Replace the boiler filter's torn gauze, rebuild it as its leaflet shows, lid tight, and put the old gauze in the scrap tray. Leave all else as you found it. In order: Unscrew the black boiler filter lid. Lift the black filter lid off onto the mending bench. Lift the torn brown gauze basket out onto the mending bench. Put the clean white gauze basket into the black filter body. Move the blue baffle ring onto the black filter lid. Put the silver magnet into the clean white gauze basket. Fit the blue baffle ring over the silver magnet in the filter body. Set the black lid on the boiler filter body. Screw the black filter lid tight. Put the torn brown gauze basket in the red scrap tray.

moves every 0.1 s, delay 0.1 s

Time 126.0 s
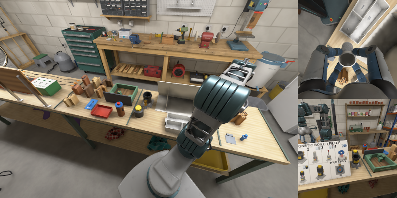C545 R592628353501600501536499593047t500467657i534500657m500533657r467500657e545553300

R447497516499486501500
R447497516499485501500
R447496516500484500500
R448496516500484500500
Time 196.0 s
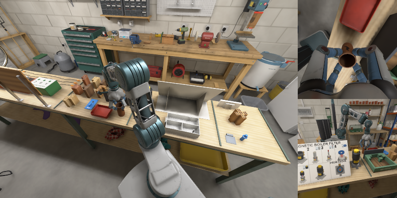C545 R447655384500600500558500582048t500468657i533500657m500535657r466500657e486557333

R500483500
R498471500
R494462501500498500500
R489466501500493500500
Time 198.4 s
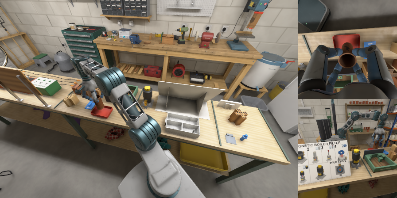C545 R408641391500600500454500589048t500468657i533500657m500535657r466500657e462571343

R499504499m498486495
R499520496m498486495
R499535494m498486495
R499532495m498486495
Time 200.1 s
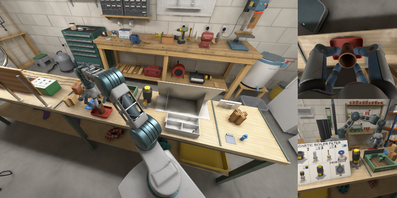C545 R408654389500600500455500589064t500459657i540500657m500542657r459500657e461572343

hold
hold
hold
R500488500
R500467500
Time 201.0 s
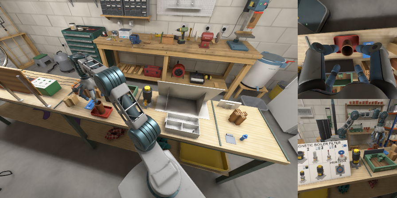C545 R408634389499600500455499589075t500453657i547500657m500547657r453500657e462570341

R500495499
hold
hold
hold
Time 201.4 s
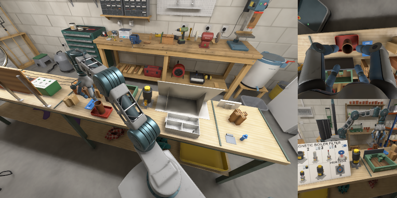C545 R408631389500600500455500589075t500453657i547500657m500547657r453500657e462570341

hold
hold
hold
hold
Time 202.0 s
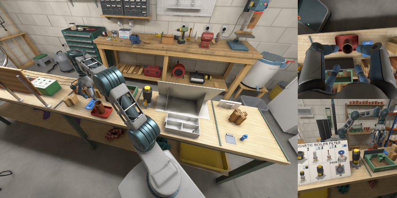C545 R408631389500600500455500589075t500453657i547500657m500547657r453500657e462570341

done
